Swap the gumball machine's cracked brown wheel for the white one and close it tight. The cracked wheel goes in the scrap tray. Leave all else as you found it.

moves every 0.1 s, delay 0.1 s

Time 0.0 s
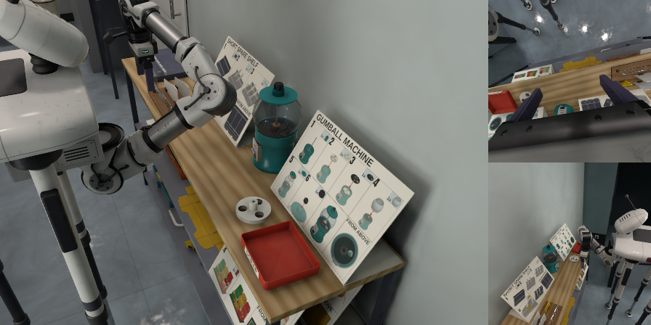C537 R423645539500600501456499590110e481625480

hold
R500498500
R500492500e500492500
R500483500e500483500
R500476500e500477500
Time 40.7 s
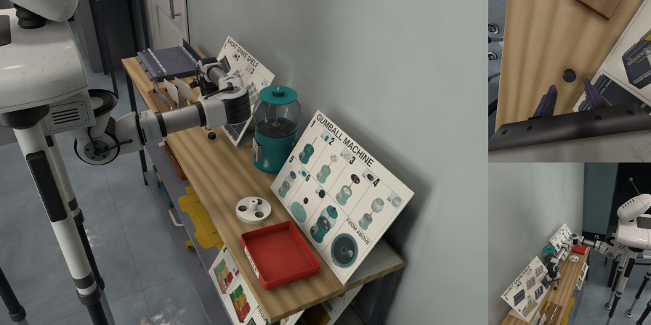C537 R469704584500600501553500585060e491638497

R516446490500520500500
R521449487500520500500
R525451485499520500500
R529455483499520500500
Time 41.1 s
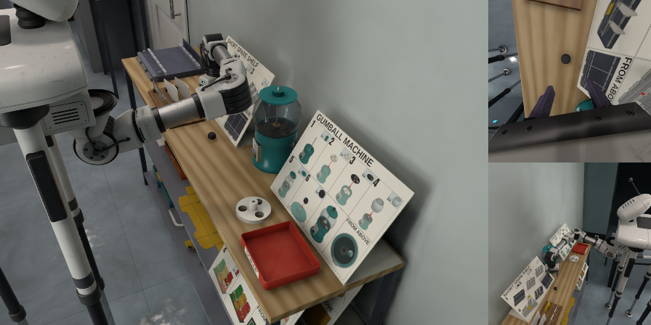C537 R475685580500600501573500569060e491627490

R532458481500519500500
R536461478500519500500
R538464477500520500500
R539467476500520500500
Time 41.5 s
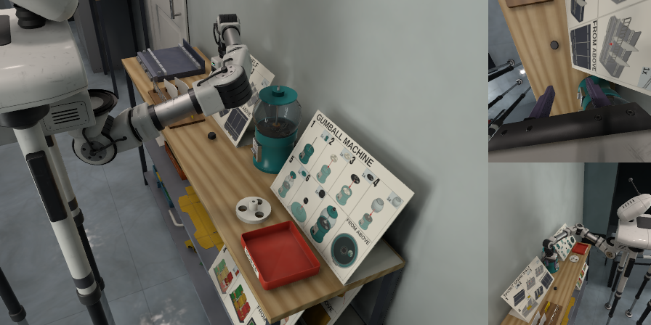C537 R489668572500600500589500546060e490619481

R540469475500520500500
R541469475499519500500
R541469474499519500500
R541470475500520499500
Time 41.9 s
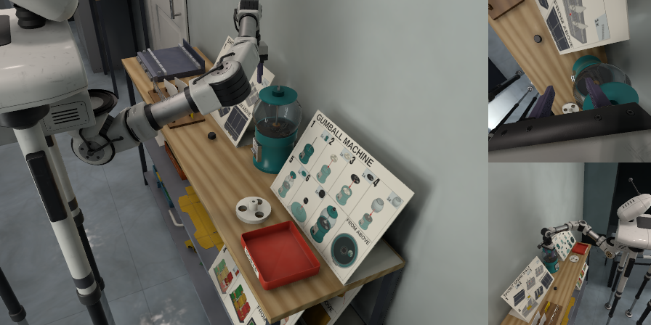C537 R508653561499600500599501517060e488613475

R541472475500520499500
R536479478500517499500
R529489482500513500500
R519503489500510500500
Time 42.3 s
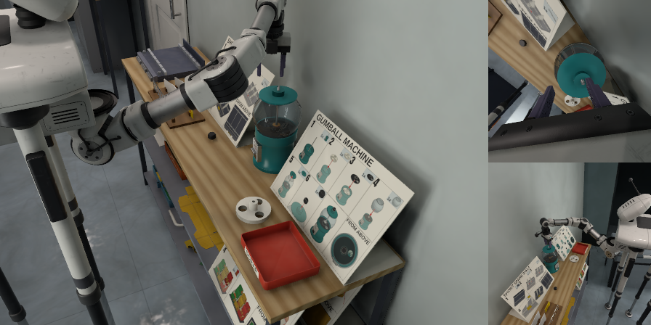C537 R522645552500600501600500492060e487610472

R510514494499508500500
R503517498499505499500
R500514500
R500507500
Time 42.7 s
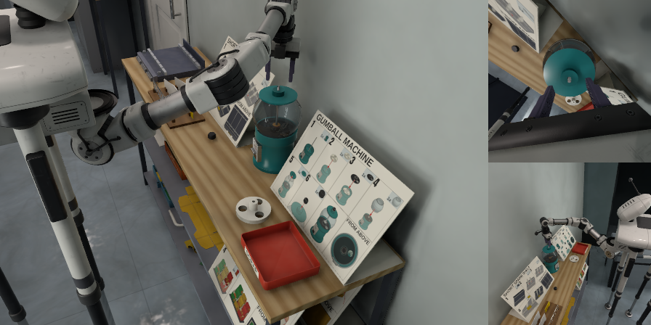C537 R525649550500600500599500484060e488612471

R500503500
hold
hold
R500504500
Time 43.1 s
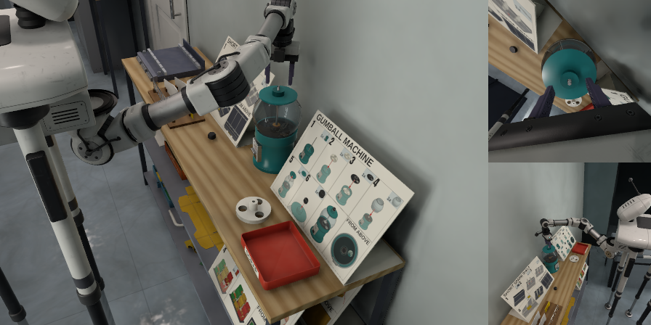C537 R525651550500600500599500484060e488612471

R500509500
R500515500
R500518500
R500517500
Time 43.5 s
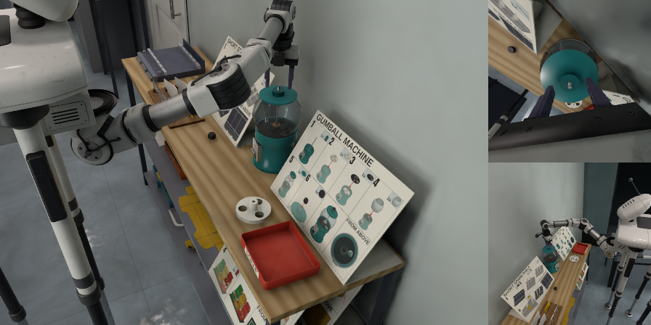C537 R525657550500600500599500484060e489615470

R500512500
R500506500
hold
hold
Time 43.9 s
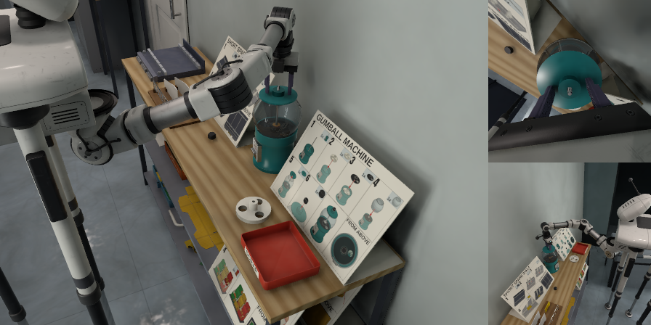C537 R525659550500600500599500484060e490616469

R500500500500500500460
R500500500500500500460
R500500500500500500460
R500500501500500500460
R500500501500500500462
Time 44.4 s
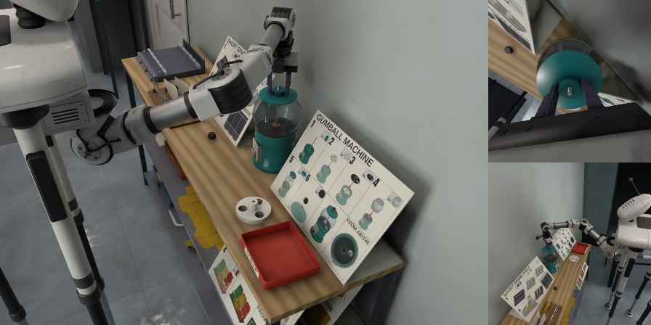C537 R525659550500600500599500484037e490616469

hold
R500500500
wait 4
R500492500
R500484500
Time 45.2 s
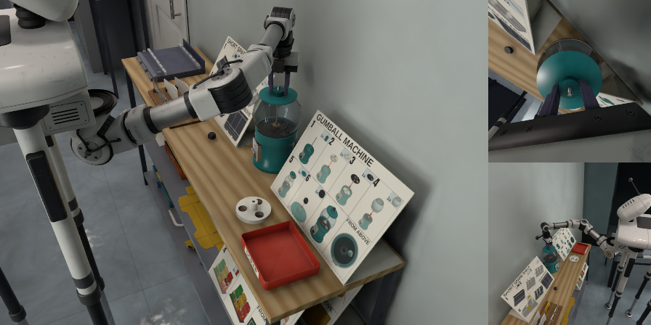C537 R525658551500600500599500484037e490616469

R500476500
R500473500
R500475500
R498479498500499500500
